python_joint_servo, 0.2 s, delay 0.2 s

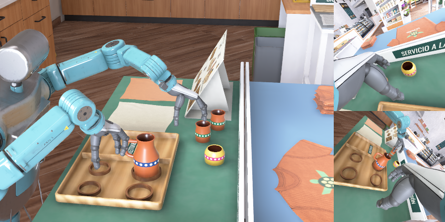R joints 124 62 -71 100 115 -84 -16, 528 -250 206, 0 0 -100, 48 88 0, 72, tips 15 3 124, 21 90 125, 4 90 125. L joints 128 27 -97 83 69 -78 91, 712 139 138, 13 -21 -97, -88 -48 -2, 89, tips 15 5 124, 21 -99 125, 4 -99 125. Torso joints 110. Base. Camera 851 -1313 866, -14 89 -43, 99 14 -1
right.servo_j([2.171, 1.075, -1.247, 1.742, 2.008, -1.465, -0.282])
right.gripper.move(0.072)
right.move_thumb(0.015, 0.003, 0.124)
right.move_index(0.021, 0.090, 0.125)
right.move_middle(0.004, 0.090, 0.125)
left.servo_j([2.241, 0.476, -1.690, 1.440, 1.212, -1.357, 1.583])
left.gripper.move(0.089)
left.move_thumb(0.015, 0.005, 0.124)
left.move_index(0.021, -0.099, 0.125)
left.move_middle(0.004, -0.099, 0.125)
torso.move(0.110)
base.move(0.000, 0.000, 0.000)

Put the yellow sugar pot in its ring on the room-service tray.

right.servo_j([2.176, 1.243, -1.211, 1.645, 2.064, -1.611, -0.477])
right.move_index(0.021, 0.091, 0.125)
left.servo_j([2.097, 0.202, -1.691, 0.956, 1.137, -1.240, 1.628])
left.move_thumb(0.015, 0.006, 0.125)
